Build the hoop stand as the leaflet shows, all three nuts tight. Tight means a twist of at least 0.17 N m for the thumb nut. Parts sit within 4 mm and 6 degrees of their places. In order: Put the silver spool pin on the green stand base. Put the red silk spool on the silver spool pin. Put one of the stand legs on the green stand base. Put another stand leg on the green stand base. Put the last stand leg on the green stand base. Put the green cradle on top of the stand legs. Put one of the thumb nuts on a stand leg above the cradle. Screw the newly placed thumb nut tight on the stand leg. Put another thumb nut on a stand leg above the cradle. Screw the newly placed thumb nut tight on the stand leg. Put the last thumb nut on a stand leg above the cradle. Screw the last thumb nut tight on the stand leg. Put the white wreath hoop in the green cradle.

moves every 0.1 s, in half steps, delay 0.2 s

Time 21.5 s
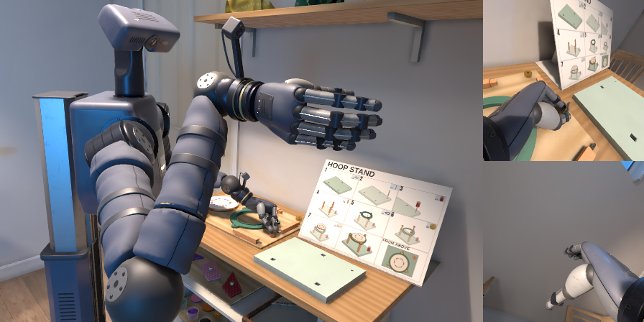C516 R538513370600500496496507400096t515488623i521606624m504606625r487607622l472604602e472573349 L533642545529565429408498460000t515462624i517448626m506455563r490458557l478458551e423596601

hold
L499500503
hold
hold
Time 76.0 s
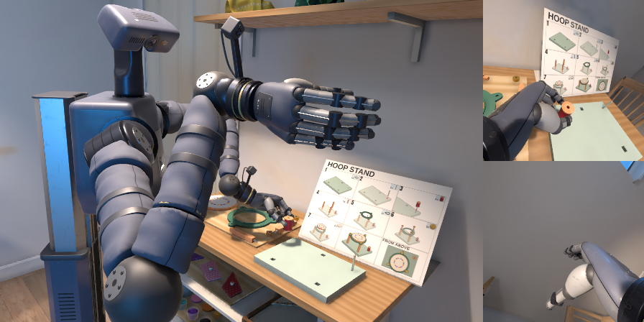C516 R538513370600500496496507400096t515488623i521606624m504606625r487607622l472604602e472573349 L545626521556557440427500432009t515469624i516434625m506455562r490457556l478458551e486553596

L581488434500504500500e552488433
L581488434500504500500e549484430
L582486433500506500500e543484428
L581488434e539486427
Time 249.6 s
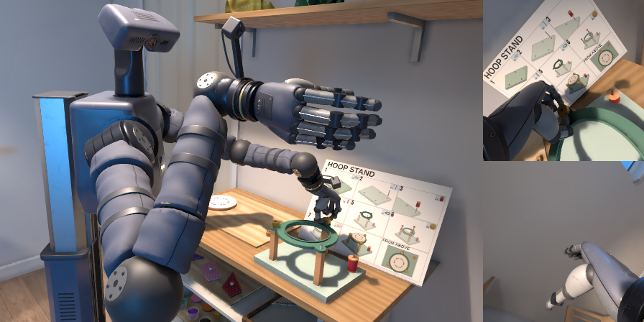C516 R538513370600500496496507400096t515488623i521606624m504606625r487607622l472604602e472573349 L571620509500600500419500442011t517473606i518437608m506456573r490460565l479461559e504579561

Lm500500497r500500497
L500502500500510500500t501486494i503515492m500500497r500500497l500500498
L500502500500530500500t502481491i504520489m500500497r500500497l500500498
L500502500500554500500i504520488m500500497l500500498e482490551
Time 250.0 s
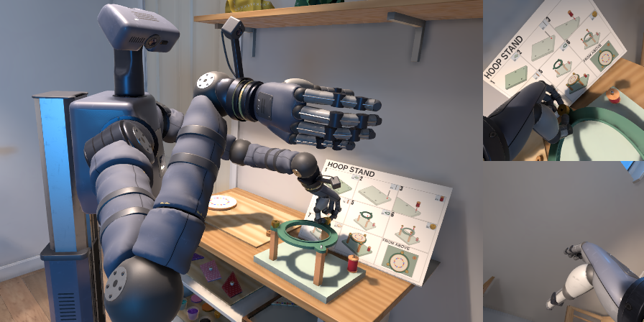C516 R538513370600500496496507400096t515488623i521606624m504606625r487607622l472604602e472573349 L571620509500600500418500443010t518471607i518437608m506456569r490460561l479460555e503579561

L501502502500578500500t501480490i504521488m500500497r500499498l500499498
L500504500500594500500m500500497r500499498l500499498
L500504500498598501500m500499498
L499504498498594501500
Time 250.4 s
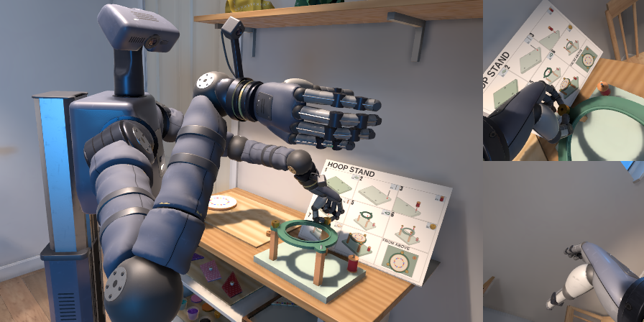C516 R538513370600500496496507400096t515488623i521606624m504606625r487607622l472604602e472573349 L571620509500600500403500477010t518471607i518437608m506456565r490460558l479460553e500577570

L499504498500590500500m500499499r499499499l500499499e489476531
L499504498500584500500
L499504498498576501500e503484503
L497504499498568501500r500498499
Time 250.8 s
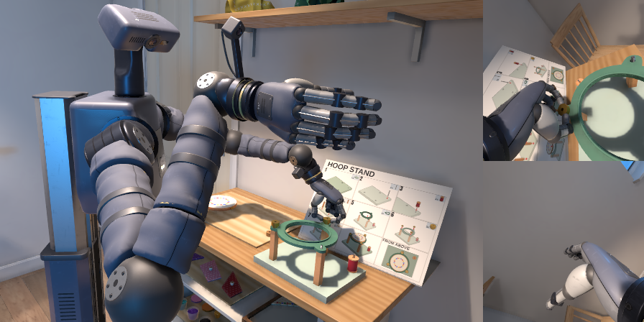C516 R538513370600500496496507400096t515488623i521606624m504606625r487607622l472604602e472573349 L571619509500600501411499546010t519471607i519437608m506455563r490459557l478459551e496573580

L497504499498552501500
L497504497498536501500
L497504497500520500500
hold
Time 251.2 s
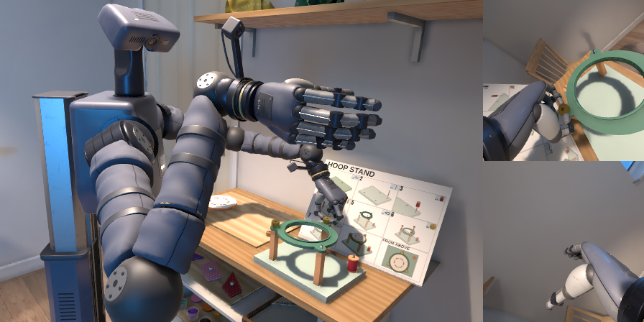C516 R538513370600500496496507400096t515488623i521606624m504606625r487607622l472604602e472573349 L572619509500600500443500582010t521471607i518437609m506455563r490457556l478458551e497571579

hold
L500500500500500500500 B500500500
hold
hold
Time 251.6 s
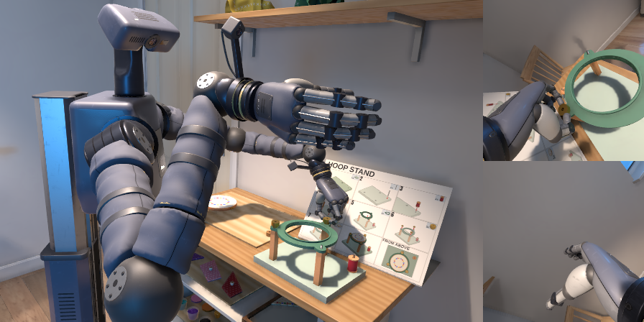C516 R538513370600500496496507400096t515488623i521606624m504606625r487607622l472604602e472573349 L572619509501600500450501587010t522471607i518437609m506455563r490457556l478458551e498572578

hold
Lt496480489i503521486
Lt498489495i502512494
Lt499500500i500501500
Lt500502500i500499500
Lt499503500i499497500
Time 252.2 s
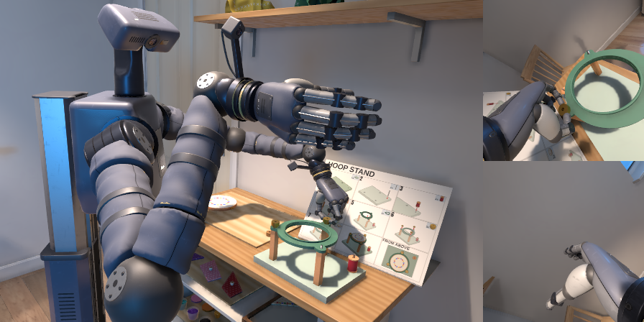C516 R538513370600500496496507400096t515488623i521606624m504606625r487607622l472604602e472573349 L572619509501600500449501586010t522471607i519437609m506455563r490457556l478458551e498572578

Lt500504500i500496499
Lt498506500i499493499m500501503r500501502l500501501
Lt497503499i499495499m500501506r500504504l501503503
Lt497501499r500501505l500501504
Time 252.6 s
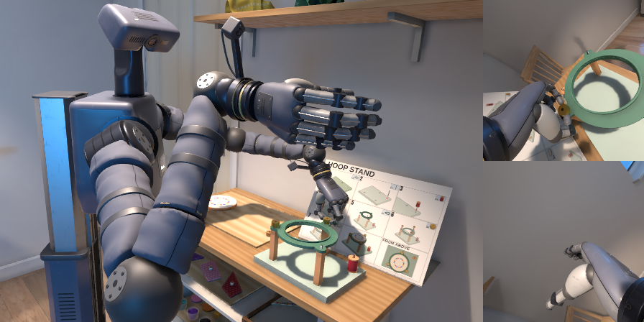C516 R538513370600500496496507400096t515488623i521606624m504606625r487607622l472604602e472573349 L572619509501600500450501587018t521476607i518432608m506455563r490457556l478458551e498572578

Lt497499500m500500506r500501503l500501503
Lm500500505r500499505l500501505
Li500501500m500501505
Ll501500504
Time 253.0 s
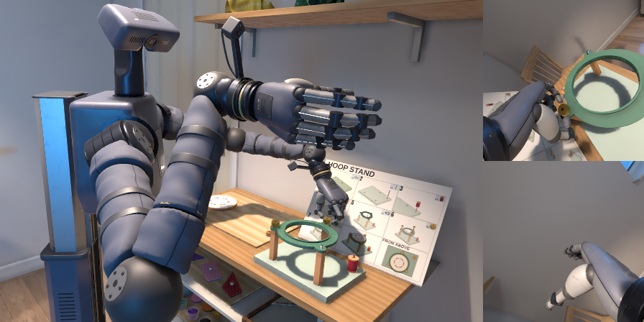C516 R538513370600500496496507400096t515488623i521606624m504606625r487607622l472604602e472573349 L572619509501600500450501587020t518477606i517429608m506456570r490459561l478460555e498572578

Lr500500502l501500502
hold
Lr500501501
L498496501t499508501i499492500r500501501
L496492500501502502500i498491501
L497480499t499507501
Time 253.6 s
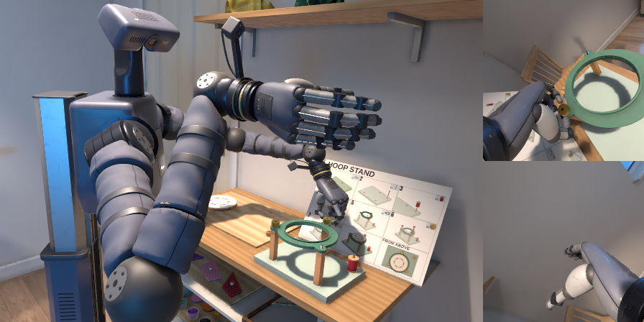C516 R538513370600500496496507400096t515488623i521606624m504606625r487607622l472604602e472573349 L572619509501600500450501587018t517477607i517430608m506457574r490459565l479461560e498572578

L500464500
L500450500
L500440500
L498446501
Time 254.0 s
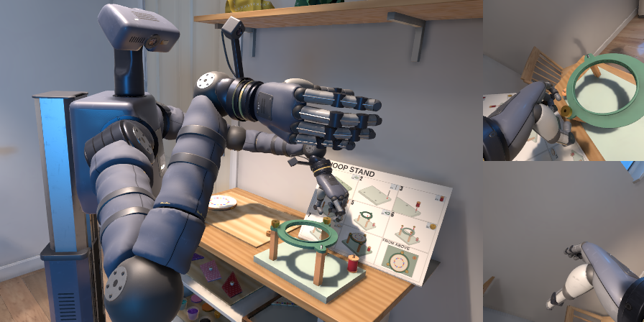C516 R538513370600500496496507400096t515488623i521606624m504606625r487607622l472604602e472573349 L571615509500600500451500587031t516485608i516421609m506457574r490460566l479461560e498570578

L498460501
L500476500
L502488499
hold
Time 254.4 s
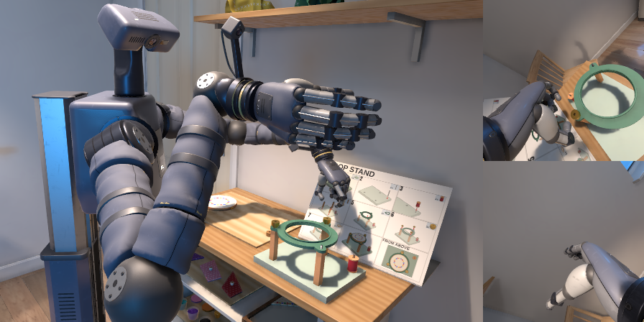C516 R538513370600500496496507400096t515488623i521606624m504606625r487607622l472604602e472573349 L571604509500600500451500587031t516485608i516421609m506457574r490460566l479461560e499565579

hold
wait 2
B500500503
B500500512
B500500526
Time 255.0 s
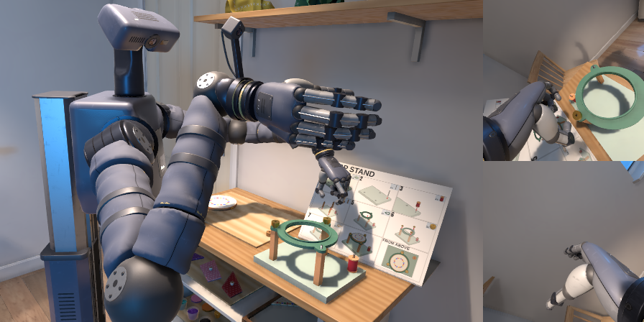C516 R538513370600500496496507400096t515488623i521606624m504606625r487607622l472604602e472573349 L571602509500600500451500587031t516485608i516421609m506457574r490460566l479461560e500564578

R502500504 L500500504 B500500540
L499500507 B500500551
R500498506 B500500559
B500500566
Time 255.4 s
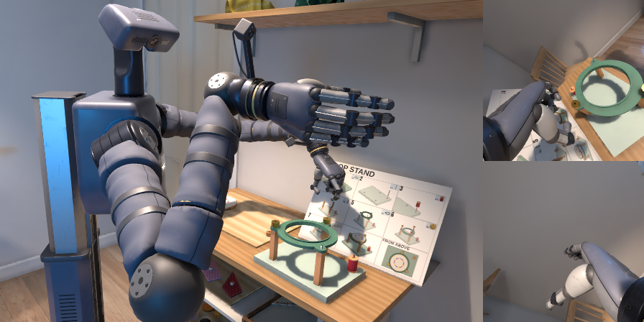C516 R545513378600500503503507400096t515488623i521606624m504606625r487607622l472604602e481573353 L569602519500600500445500583031t516485608i516421609m506457574r490460566l479461560e492564584

L498500501 B500500571
R500500500 B499500574
B499500573
B499500571
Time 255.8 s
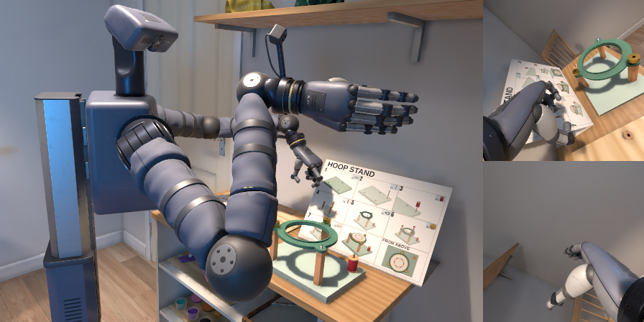C516 R564513410597500526526507404096t515488623i521606624m504606625r487607622l472604602e511573373 L555602552500600500427500569031t516485608i516421609m506457574r490460566l479461560e462565599

B500500566
B500500558
B500500548
L501500497 B499500536
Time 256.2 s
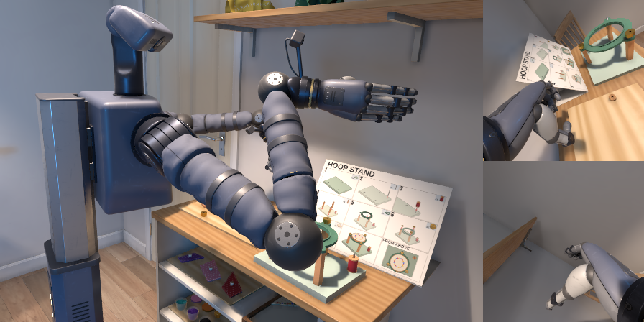C516 R574513438590500544544507410096t515488623i521606624m504606625r487607622l472604602e526573389 L538602576500600500416500554031t516485608i516421609m506457574r490460566l479461560e442565604

R498498496 B499500524
R498498494 B499500511
R500500494 L503498497
hold
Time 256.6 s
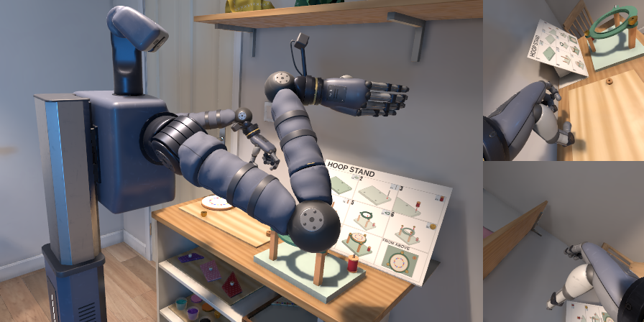C516 R577513457584500554554507416096t515488623i521606624m504606625r487607622l472604602e536572402 L525602590500600500410500543031t516485608i516421609m506457574r490460566l479461560e426565606

L502500499
hold
hold
hold
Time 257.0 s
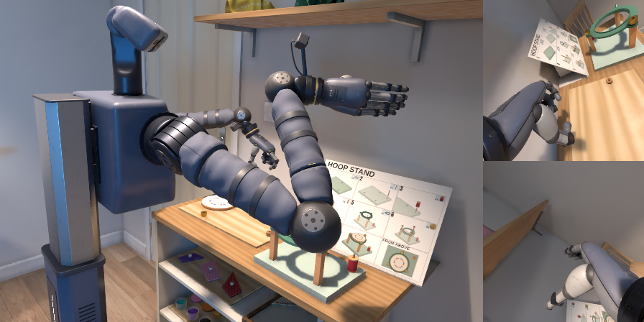C516 R578513456584500554554507416096t515488623i521606624m504606625r487607622l472604602e536573402 L525602589500600500410500543031t516485608i516421609m506457574r490460566l479461560e427565605

hold
hold
Ri499500500m500496500
Ri497500500m500476497r500484501l500495502
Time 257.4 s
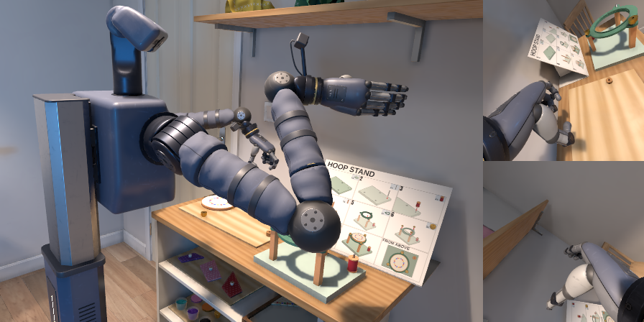C516 R577513456584500554554507416096t515488623i521606624m504606625r487607622l472604602e536573402 L525602589500600500410500543031t516485608i516421609m506457574r490460566l479461560e427565605

Ri496500500m501450480r500456492l502471507
Ri495500500m502446456r502438465l506442491
Rm502466457r503453448l507442463
Rm501488474l505468455
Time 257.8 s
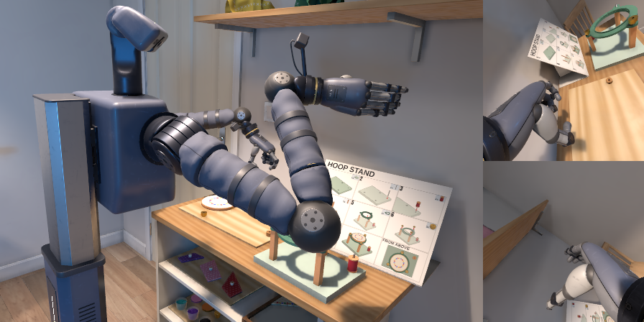C516 R577513456584500554554507416089t515488623i518606624m504578620r487586622l472594606e536573402 L525602589500600500410500543031t516485608i516421609m506457574r490460566l479461560e427565605

Rl501493468
Rm500499495r500500495l500500490
Rr500501495l500500495
Rr500501496l500501497
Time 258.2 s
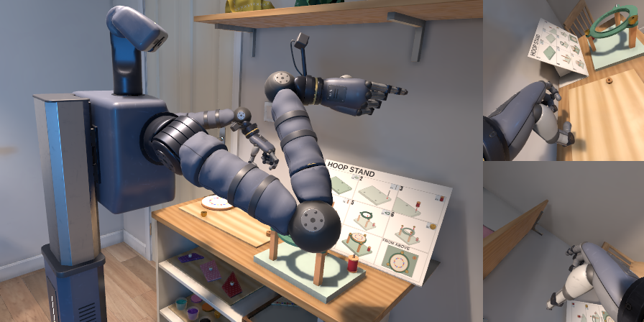C516 R577513456584500554554507416072t515488623i515605624m506544578r490539571l479538565e536573402 L525602589500600500410500543031t516485608i516421609m506457574r490460566l479461560e427565605

Rr500500498
R500502504497498499500t500507502i500487502 L494498502499498498500t499505507i499495507
R503508516495494498500t500512501i500483498 L485492506497492497500
R507518532490488496500t500511501i500485496 L466484512494482496500
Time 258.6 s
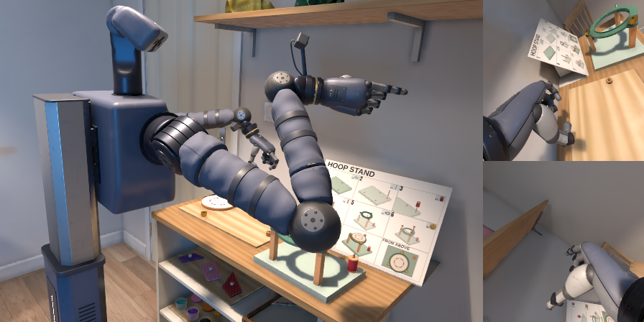C516 R577513457584500554554506416072t515488623i515605624m506544574r490540566l478539560e536573402 L525602589500600500410500543032t516486608i515421609m506457574r490460566l479461560e426565606

R512528549482480493500t500510499i500488486 L446476521492470490500
R514538566476474489500t500509494i501488485e477536492 L431470527488460488500
R515544576471470488500t500511488i501489489e476532489 L419468530486454486500
R512550580471468488500t501511484i501497496e476528490 L414470532485452485500
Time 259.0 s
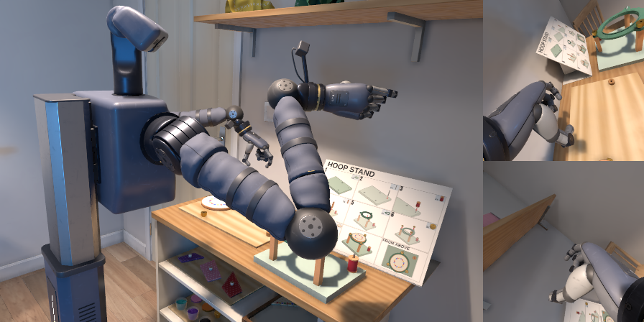C516 R580518466577503564564495423046t515502624i515582615m506544574r490540566l478539560e533579401 L517598593506600495404507526039t515490615i515416616m506457574r490460566l479461560e410565610

R505556578473470487500t501511487i501497499e478524488 L413474530483452485500
R494562574473472487500t499504500i501494498m500500499r500501499e479520487 L413480530483452485500
R483566568475474491500t499498502i500498500m501500500r500501500e480520489 L414484532483452485500
R474570563477474492500t500503498i500500499m501500500e478518490 L413488530483452485500
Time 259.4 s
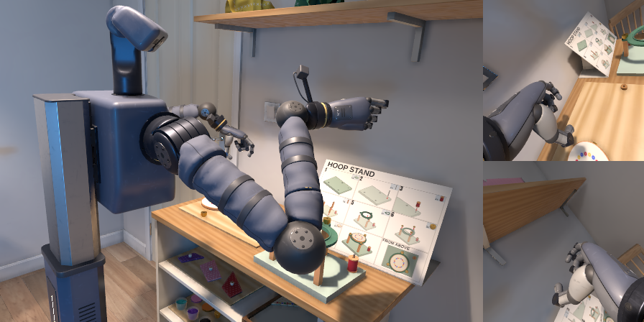C516 R581529481563511577576476440029t517516609i516575608m506544574r490540566l478539560e529583399 L501593598519598489402518494039t515490615i515416616m506457574r490460566l479461560e390563611

R470570563478476490500t501511493i501494498m500500498r500500498l500500498e481516491 L413490530485450485500
R467570561478476490500t501501496i500501500m499500500r500499500l501500500e486514497 L413492530485450485500
R467570561479476491500t500500499i500501501e492512501 L415494529483452485500
R465570560479476491500i499504502r500500501l500500501e495510504 L415498529483452485500
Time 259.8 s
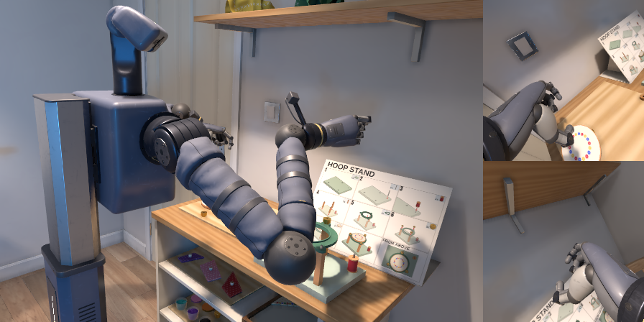C516 R576544496549521585584461461022t516521607i517571606m507544574r490540566l478539559e525587397 L482590605535593488414526456039t515490615i515416616m506457574r490460566l479461560e364558605

R458566559479476491500e498510510 L415500529483450485500
R450560558477478492500e504510514 L415502529483450485500
R443556556477478492500i500501500e505510517 L415504531483450485500
R439554556479476491500e506512519 L415508536485450485500
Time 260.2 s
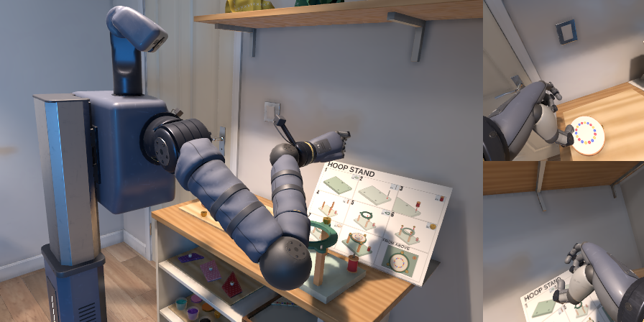C516 R567560510535532588585450484023t516521606i517573608m506544574r490540566l479539559e523590398 L463588612549587493440528425039t515490615i515416616m506457574r490460566l479461560e344546594

R439554556479476491500e506516526 L416512537485450485500
R436552555479476491500e509516531 L417514539483450485500
R434552554479476491500e510516535 L417516539483452485500
R433550552477476492500e511514537 L415522536485452485500
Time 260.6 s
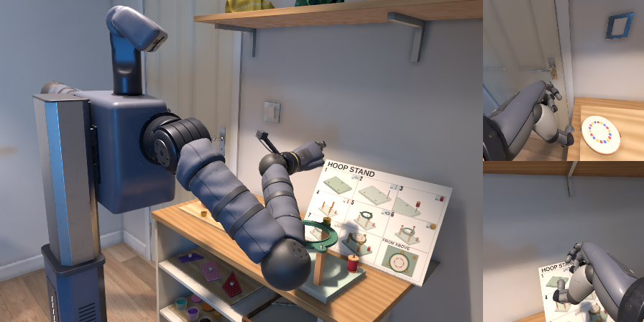C516 R553573522523545586583444507023t516521606i516574608m506544574r490540566l478539559e525594404 L445590620559580504476523406039t515490615i515416616m506457574r490460566l479461560e333536582

R430546549476476490500e514512540 L416526527485450485500
R424542545476474490500 L419526519486452486500
R417540541475472491500 L427526513486456488500
R417538541474472489500 L441522510489464489500
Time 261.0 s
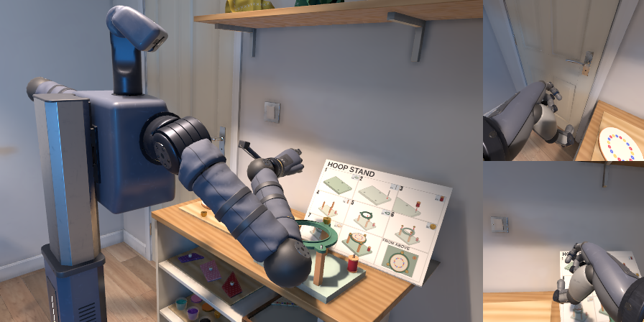C516 R538584534512558581575442531023t516521606i516574608m506544574r490540566l478539559e527598412 L426594628565574518514511402039t515490615i515416616m506457574r490460566l479461560e327534573

R417538541474472489500 L459516506492474492500
R418540543474472489500e518506568 L476510504496486495500
R419542545472470490500 L490504502497494499500
R422546546471470488500
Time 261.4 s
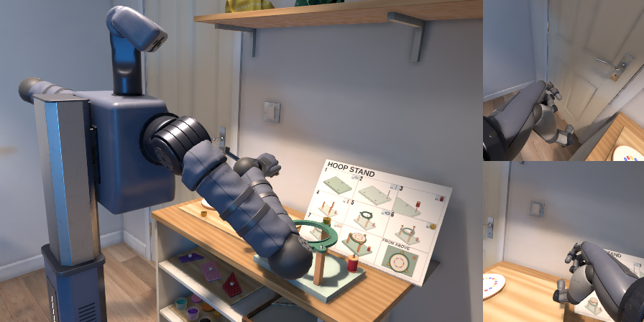C516 R516595544500574567559446560023t516521606i516574608m506544574r490540566l478539559e531601428 L413599631564571530542501409039t515490615i515416616m506457574r490460566l479461560e324533567

R426550546471468488500
R428550550469468489500
R428552552469468489500e505488595
R432554555469468489500
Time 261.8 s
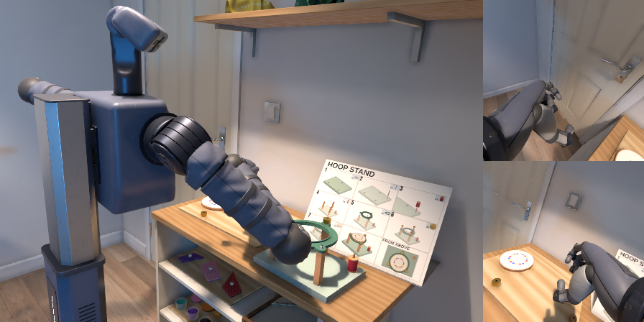C516 R501605552494586551541455580023t516521606i516574608m506544574r490540566l478539559e532602442 L412599631564571531544500410039t515490615i515416616m506457574r490460566l479461560e324533567

R438556559471470488500
R439556562473470487500
R442558563472470490500
R446558564474472489500
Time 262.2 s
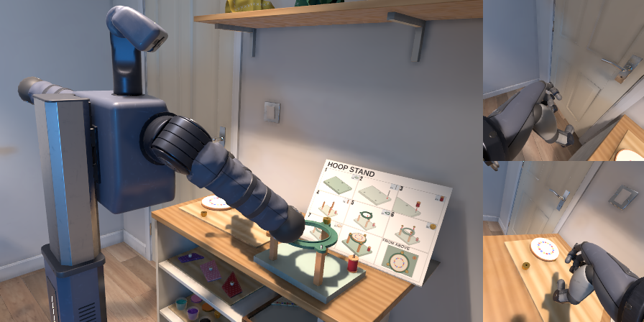C516 R486617564493596528516473595023t516521606i516574608m506544574r490540566l478539559e532599463 L412599631564571531544500410039t515490615i515416616m506457574r490460566l479461560e324533567

R451560560476474490500
R459558547482478493500
R473554533487486495500e471494545
R484546518493492499500e480500524
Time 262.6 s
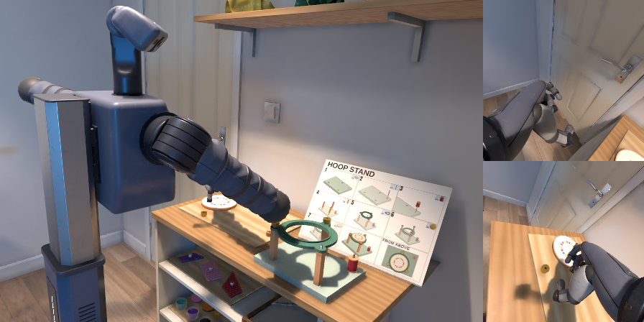C516 R473632578498600505491495599023t516521606i516574608m506544574r490540566l478539559e522595488 L412599631564571531544500410039t515490615i515416616m506457574r490460566l479461560e324533567

R494532507
R500520500
hold
hold
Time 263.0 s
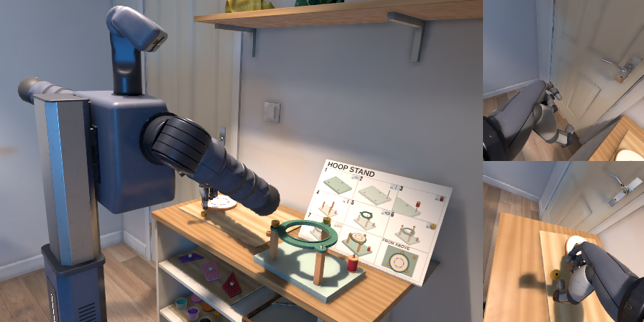C516 R470641581500600500486500599023t516521606i516574608m506544574r490540566l478539559e519595491 L412599631564571531544500410039t515490615i515416616m506457574r490460566l479461560e324533567

hold
hold
hold
R500512500499504498500t501505500i501495500
R500524500499508498500
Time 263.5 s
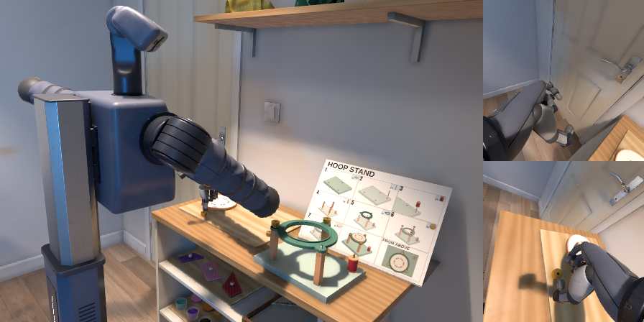C516 R470642581499600500486500599023t516521606i516574608m506544574r490540566l478539559e519596490 L412599631564571531543500410039t515490615i515416616m506457574r490460566l479461560e324533567

R500530500i501495500
R502530499t500502500i500495500
R501522497500502500500i500495500
R502514499t500502500i500495500
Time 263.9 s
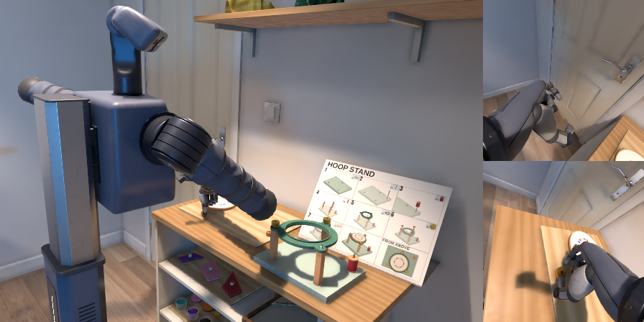C516 R470647581500600500489500599016t517525606i518568608m506544574r490540566l478539559e517598490 L412599631564571531543500410039t515490615i515416616m506457574r490460566l479461560e324533567

R500508500t501503500i501495500
Rt501504500i501495500
Rt500501499i500498498
Rt500503498i501496497m500500498r500500498l501500498
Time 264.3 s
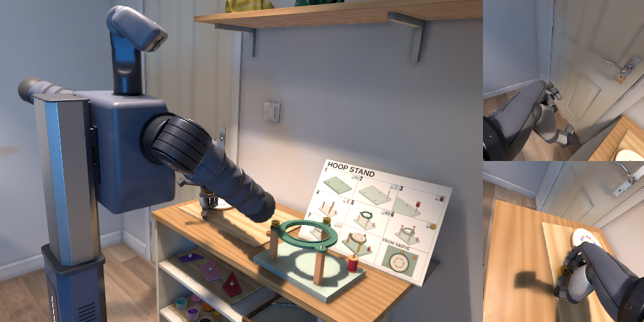C516 R470650581500600500490500600011t518527607i518563609m506543574r490540566l478539559e516600489 L412599631564571531543500410039t515490615i515416616m506457574r490460566l479461560e324533567

Rt500507497i501493496m501500497r500500497
Rr500500497l501500497
Rt500507497i501491496m500500497r500500497
Rm500500497r500500497l501500498
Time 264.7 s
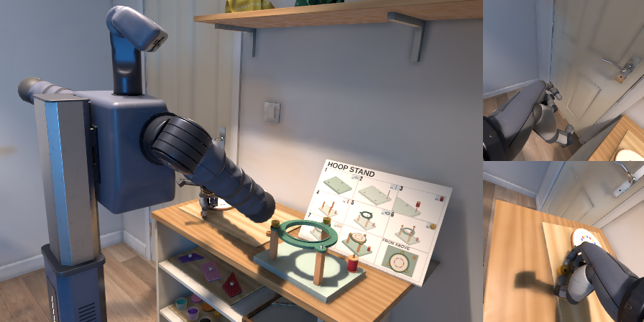C516 R470650581500600500490500600010t518529606i518563608m506543572r490540564l479539558e516600489 L412599631564571531543500410039t515490615i515416616m506457574r490460566l479461560e324533567

R500498500m500500497r500500497l500500498
R500496500m500500497r500500497l500500498
R500490500
R503480497500498500500m500500497r500501497l500501498
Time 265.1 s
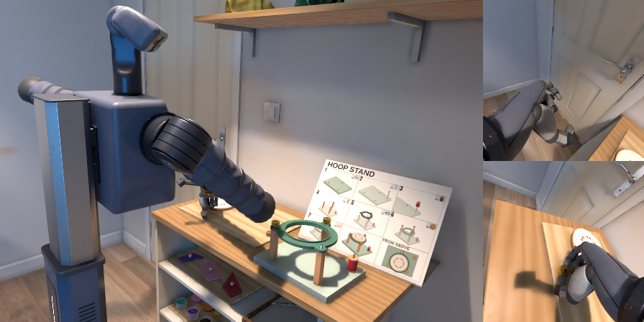C516 R470650581500600500490500600010t518529606i518564608m507543568r490540561l479539555e516600489 L412599631564571531543500410039t515490615i515416616m506457574r490460566l479461560e324533567

R507472491500496500500
R519462477500492500500
R530456463500488500500m500501498r499501499l500501498
R541452448500484500500e559468456
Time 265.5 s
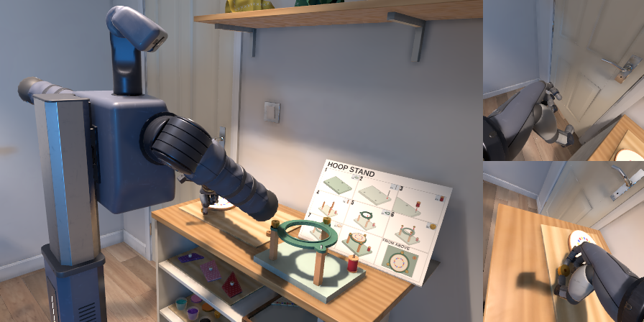C516 R471645580500600500488500599010t518529606i518564608m506544565r491541558l479540553e518598489 L412599631564571531543500410039t515490615i515416616m506457574r490460566l479461560e324533567

R549448436500478500500e567460444
R555450429500476500500i502491496m500501499r500501499l500501500e567458433
R559454428498476501500
R560456425498474501500
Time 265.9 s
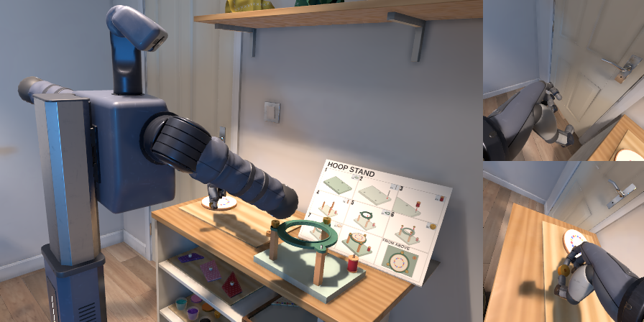C516 R481634567501600500474500597010t518529606i518564608m506545563r490541557l478541551e530592479 L412599631564571531543500410039t515490615i515416616m506457574r490460566l479461560e324533567

R560460425498474501500
R559462423498474501500
R561464422500474500500
R563468422500474500500
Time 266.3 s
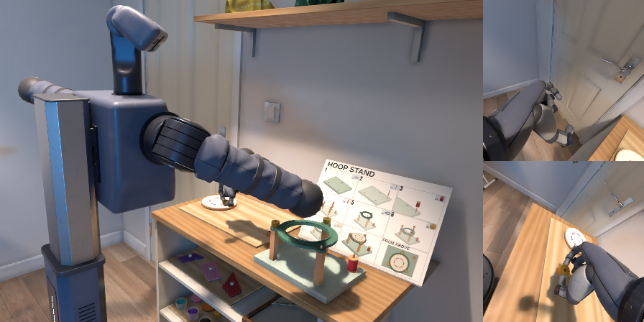C516 R494625551501600500456500590011t518529606i518564608m506545563r490542556l478542551e542583463 L412599631564571531543500410039t515490615i515416616m506457574r490460566l479461560e324533567

R563470422498472501500
R563472422498472501500
R565472423498474501500
R564476421498474501500
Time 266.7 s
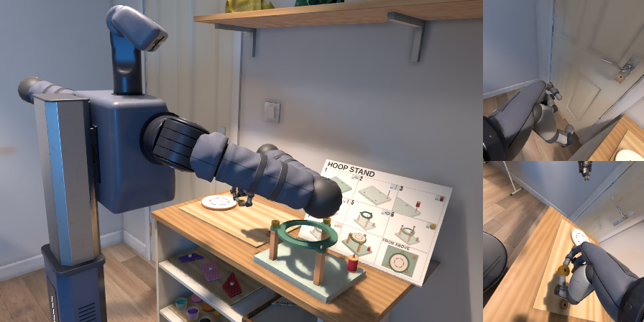C516 R507618534501600500439500579011t518529606i518564608m506545563r490542556l478542551e548575443 L412599631564571531543500410039t515490615i515416616m506457574r490460566l479461560e324533567

R564478419498472501500
R564480419498472501500
R564482421498472501500
R566484420498472501500e490474450
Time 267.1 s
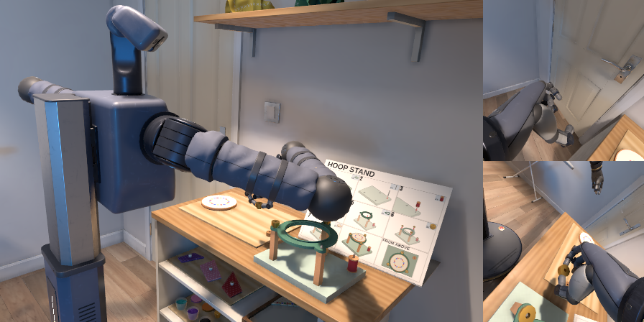C516 R521612516501600500424500565011t518529606i518564608m506545563r490542556l478542551e548568426 L412599631564571531543500410039t515490615i515416616m506457574r490460566l479461560e324533567

R565486418498472501500e489472453
R565490418498472501500
R565494418498472501500
R565498418498474501500
